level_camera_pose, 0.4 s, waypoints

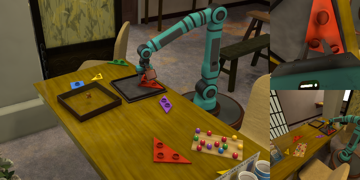R 60 1001 1799, 0 100 -1, 97 1 24, 46. Base. Camera 1041, 0 51 86, 100 0 0
R515750700500600499597501524046 B500500500

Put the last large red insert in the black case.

R515741697500600500597500524046
